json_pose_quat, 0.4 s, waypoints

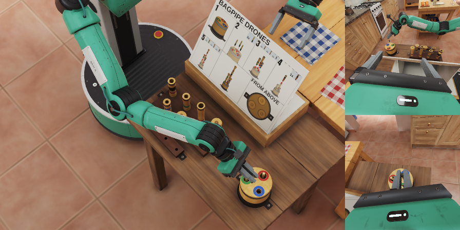R 909 -209 191, 73 21 -65, 27 -96 -1, 7. L 692 154 380, 18 -89 -42, -96 -8 -25, 110. Camera 1273 -771 1952, -36 27 -89, 68 74 -5
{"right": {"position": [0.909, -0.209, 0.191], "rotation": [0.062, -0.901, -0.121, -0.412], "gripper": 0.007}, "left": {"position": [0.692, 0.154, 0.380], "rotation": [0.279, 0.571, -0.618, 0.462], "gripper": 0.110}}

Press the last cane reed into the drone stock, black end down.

{"right": {"position": [0.938, -0.202, 0.161], "rotation": [0.057, -0.900, -0.119, -0.415], "gripper": 0.000}, "left": {"rotation": [0.278, 0.571, -0.618, 0.463]}}
